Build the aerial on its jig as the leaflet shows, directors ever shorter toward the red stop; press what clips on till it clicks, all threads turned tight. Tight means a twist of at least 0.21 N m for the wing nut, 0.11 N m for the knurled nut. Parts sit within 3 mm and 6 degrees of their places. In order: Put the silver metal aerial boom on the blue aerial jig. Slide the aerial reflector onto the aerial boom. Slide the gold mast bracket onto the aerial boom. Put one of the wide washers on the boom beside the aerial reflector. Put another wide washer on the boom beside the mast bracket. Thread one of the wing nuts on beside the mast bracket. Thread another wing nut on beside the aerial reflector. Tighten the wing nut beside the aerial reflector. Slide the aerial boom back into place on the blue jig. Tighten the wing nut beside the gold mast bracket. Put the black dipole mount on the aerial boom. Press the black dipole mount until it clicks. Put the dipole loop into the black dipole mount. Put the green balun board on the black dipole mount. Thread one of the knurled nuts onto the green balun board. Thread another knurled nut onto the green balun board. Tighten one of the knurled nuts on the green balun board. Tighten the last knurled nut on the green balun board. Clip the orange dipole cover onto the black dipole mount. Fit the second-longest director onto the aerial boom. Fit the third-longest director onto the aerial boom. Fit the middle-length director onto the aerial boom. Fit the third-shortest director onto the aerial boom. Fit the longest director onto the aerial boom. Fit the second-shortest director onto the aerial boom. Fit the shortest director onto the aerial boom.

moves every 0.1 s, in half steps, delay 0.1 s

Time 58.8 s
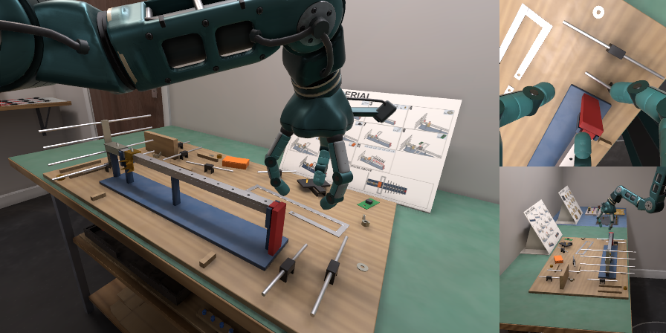C522 R525543336507600503443506418062t500460652i534520653m466520652e447496308

hold
Rt500499501i501501500m498501501 B500500500
Rt500489503i510506502m490506503
Rt500475503i524514503m476514503
Rt500462500i533519500m468519500
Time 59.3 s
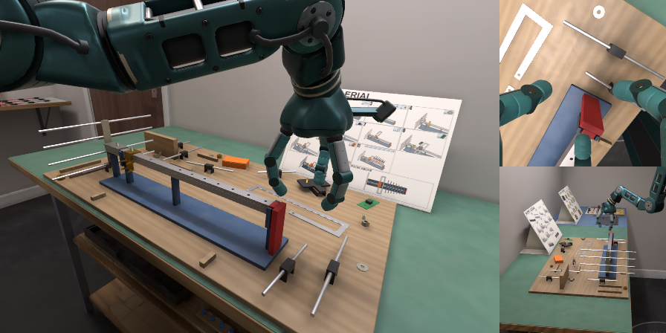C522 R525543337507600503443506418087t500448656i545526655m455526655e447496308

Rt500466497i528516497m472516497
Rt500481497
Rt500494498i507504498
hold
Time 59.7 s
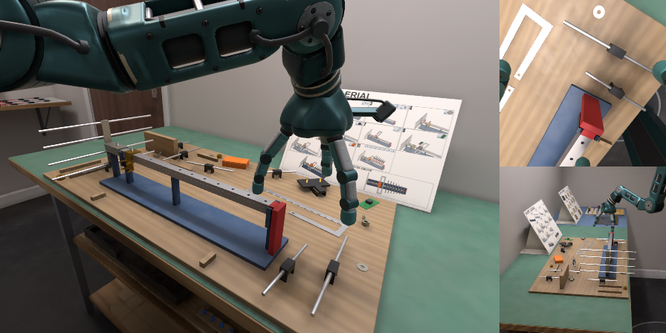C522 R525543337507600503443506418148t500416653i571541653m429541653e447496308

hold
R504488500497480499500t500510500i495497500m504498500
R508480497497458499500t500513500i490494500m509495500
R512482497496440500500t500511500i490494500m510494500
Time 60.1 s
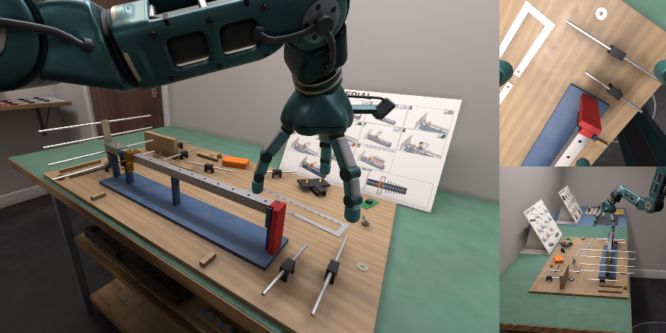C522 R526541336507600503455505411137t500425653i567539653m432539653e450496308

R514494496496432500500t500507500i491495500m510494500
R515500498496430500500t500504500i490495500m510494500
R512500497496430500500t500504500i490494500m510494500
R512498497496430500500t500505500i491495500m510494500
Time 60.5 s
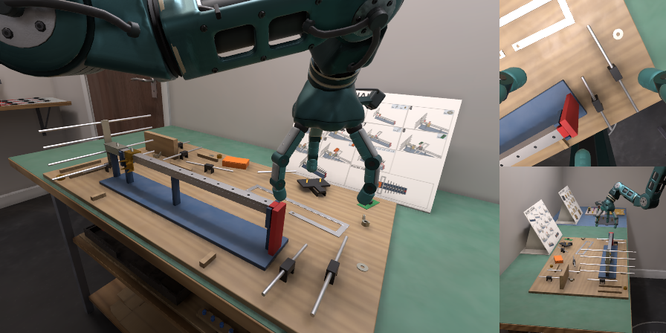C522 R529541336506600502497502400116t500432653i557533653m444532653e458493308

R512498497496430500500t500507500i490494500m510494500
R515500498496430500500t500508500i490494500m510494500
R518500498496430498500t500508500i490494500m510494500
R529502501496430493500t500508499i490494496m510494495
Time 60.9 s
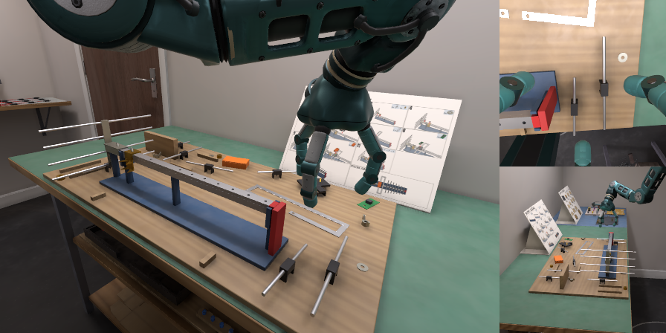C522 R532541335506600502551499414088t500442653i543525653m458525653e472486310

R541502505495430489500t500508499i490494491m510494490
R549504507494432483500t500508500i490494487m511494486
R548504505493432481500t500511497i490494488m510494489
R540504503490432485500t500512492i490494492m509495493
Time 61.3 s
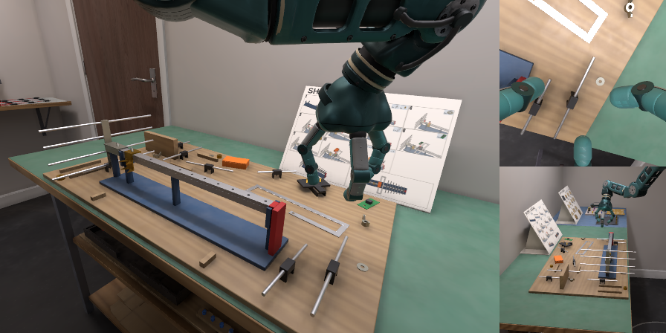C522 R541542336515599503586488449059t500453652i529517640m472516639e483477314

R532502502490432487500t500512489i491495497m509495498
R522502501489430493500t500512488i495497499m505497499
R512502497488430496500t500510492i496498500m504498500
R507500496488430500500t500508496
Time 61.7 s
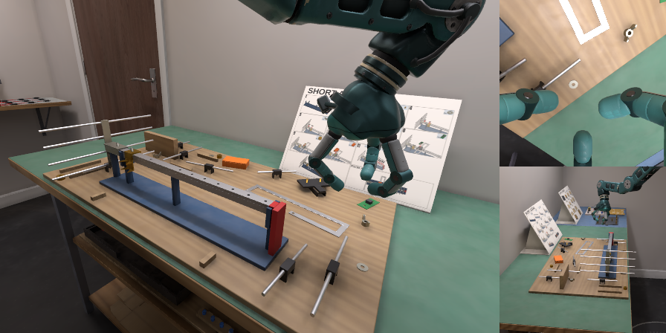C522 R546542336519598504598481491037t500468639i521512637m479512637e488472317

R500500496489432505500t500506499
R494496494488432507500t500505500
R490496492486430508500t500497500i498499499m502499499
R487494491487430510500t500502500i499500500m500500499
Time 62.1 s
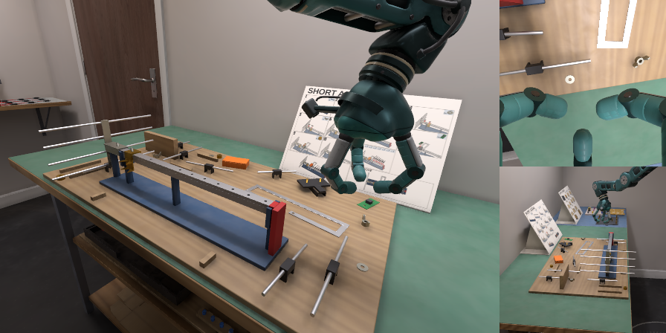C522 R546542335514599505590485541030t500476637i520511637m481511637e492466322

R487494491489432512500m499500500
R487494491490432511500t500504499
R492496491492430510500
R500498493494430506500
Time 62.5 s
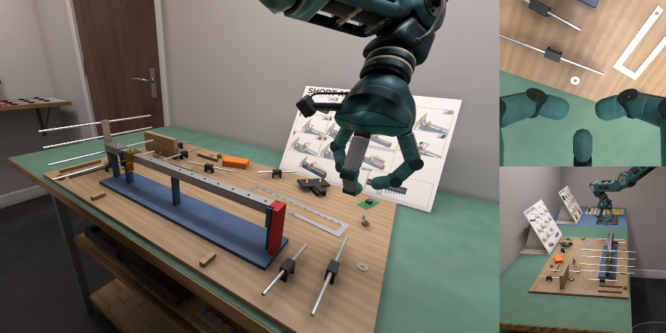C522 R543541333503600502555497584028t500477636i519511637m481511636e490467326

R508498495497430502500
R511500495497430499500
R511500495497428499500
R511500495498428501500
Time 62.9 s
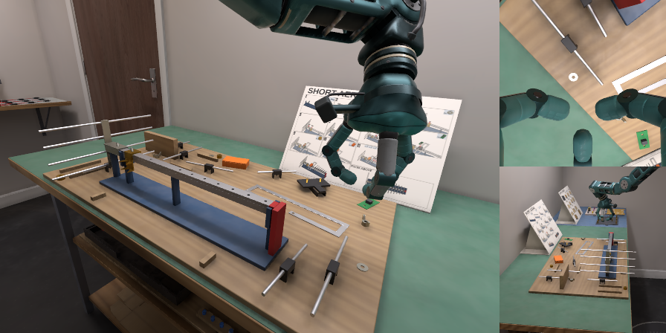C522 R545540331502600501507499600028t500478636i519511637m481511636e484473325

R512500497498430501500
R514500496497430499500
R513502494499430498500
R512502493500430500500
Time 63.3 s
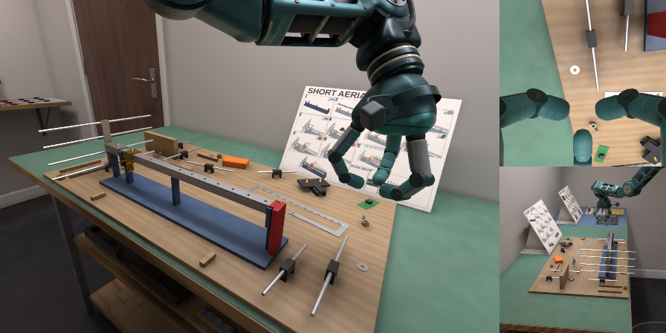C522 R548541331501600500457500590028t500478636i519511637m481511636e478479323

R510506494498430501500
R511532495498434501500
R511562495500440500500
R508574497500454500500
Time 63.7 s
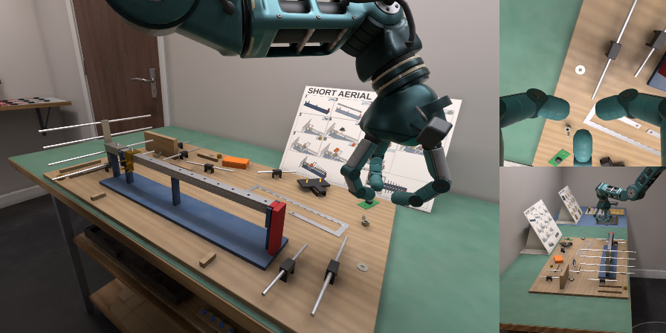C522 R550545330500600500423500564028t500478636i519511637m481511636e475482320

R504564500502470499500
R502538499502486499500
hold
hold
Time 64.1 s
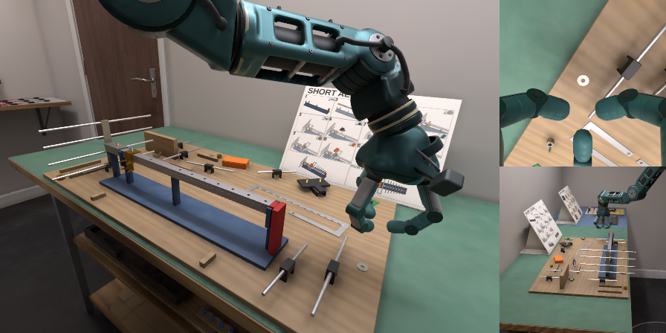C522 R551556329500600500413500549028t500478636i519511637m481511636e474483319

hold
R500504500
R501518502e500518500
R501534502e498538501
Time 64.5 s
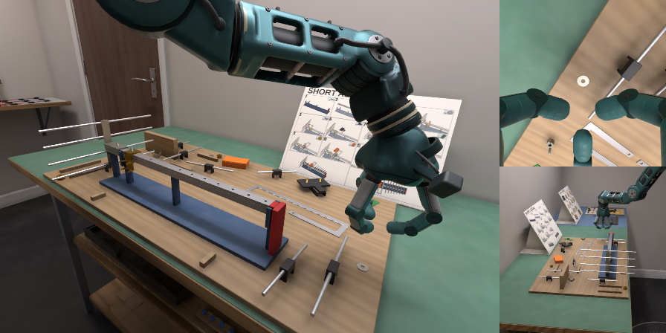C522 R551557329500600500413500549028t500478636i519511637m481511636e474484319

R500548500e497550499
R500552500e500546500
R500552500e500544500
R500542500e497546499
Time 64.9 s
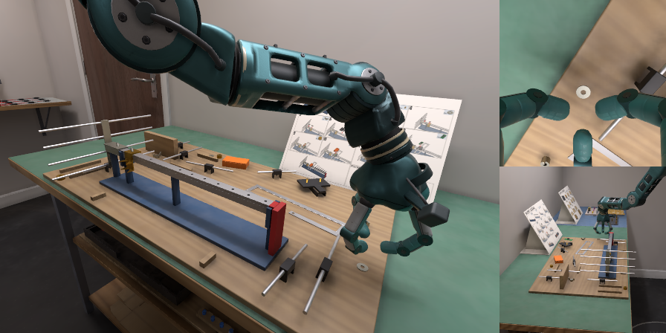C522 R551566329500600500413500549028t500478636i519511637m481511636e474492319

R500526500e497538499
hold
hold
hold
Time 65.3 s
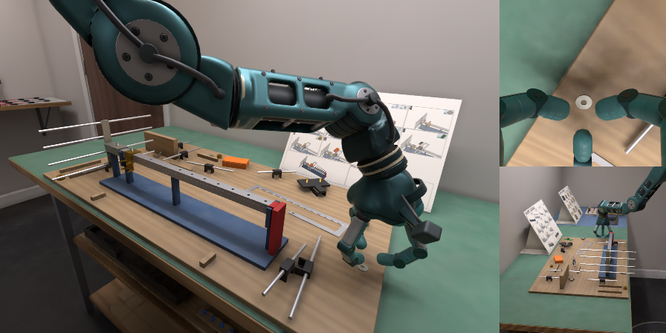C522 R551571329500600500413500549028t500478636i519511637m481511636e474499319

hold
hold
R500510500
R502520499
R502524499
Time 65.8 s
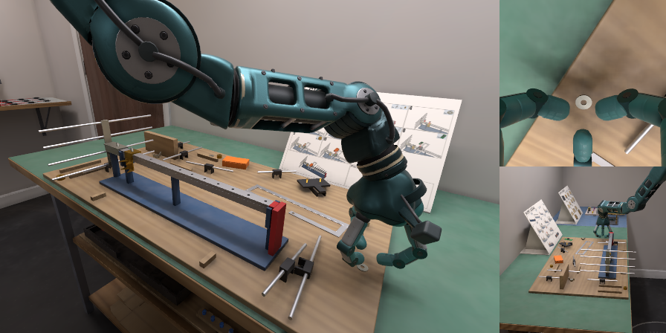C522 R551572329500600500413500549028t500478636i519511637m481511636e474498319

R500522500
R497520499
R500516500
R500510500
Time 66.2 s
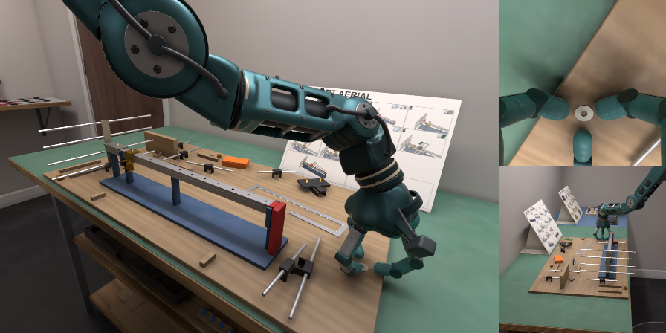C522 R551576329500600500413500549028t500478636i519511637m481511636e476497319

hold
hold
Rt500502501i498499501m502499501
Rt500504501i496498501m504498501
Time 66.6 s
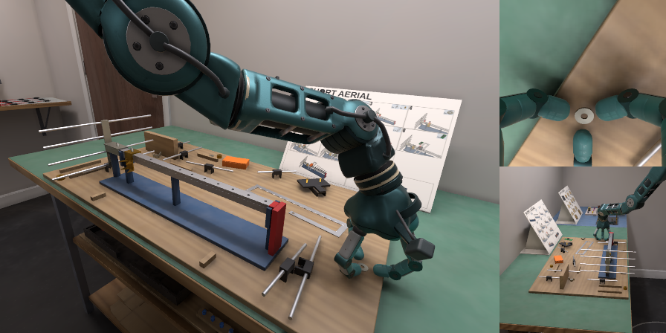C522 R551577329500600500413500549028t500478636i519511636m481511636e477497319

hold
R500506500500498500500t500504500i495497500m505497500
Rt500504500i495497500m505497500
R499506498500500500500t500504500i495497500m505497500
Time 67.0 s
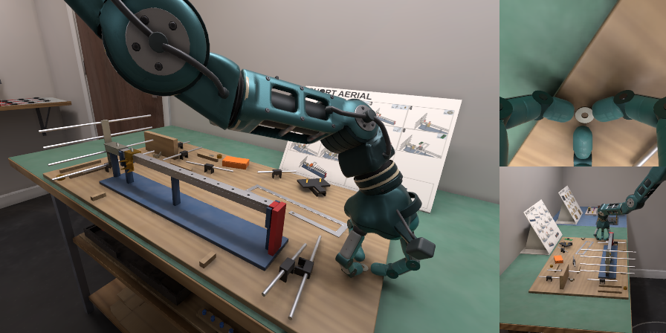C522 R551577329500600500412500548019t500483637i516509637m485509637e477497319

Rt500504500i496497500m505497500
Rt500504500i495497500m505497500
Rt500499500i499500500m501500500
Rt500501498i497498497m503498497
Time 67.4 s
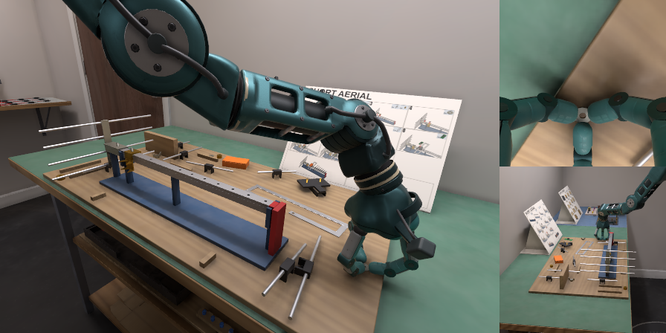C522 R551576329501600500413501548012t500486637i512507637m488507638e476497319

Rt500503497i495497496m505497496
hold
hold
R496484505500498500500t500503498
